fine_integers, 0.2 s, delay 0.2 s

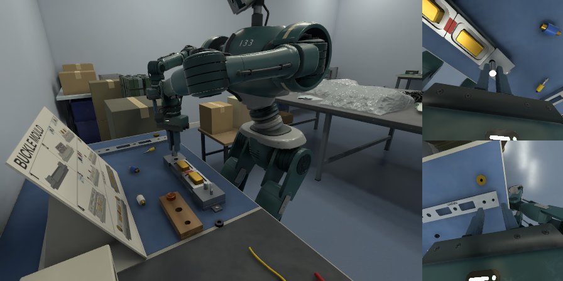R 279 -378 934, 0 0 -100, -100 1 0, 37. L 340 -62 880, 1 1 -100, 50 -87 0, 15. Base. Camera 590 645 1188, -46 -81 -36, -86 50 -3
27871,-37763,93364,22123,-22253,-15,3674,34025,-6163,87970,-30304,-8119,-151,1463,0,0,0

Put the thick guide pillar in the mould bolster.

27852,-37784,93363,22122,-22261,-14,3674,33864,-6207,87442,-30310,-8137,-160,0,-7,-15,2
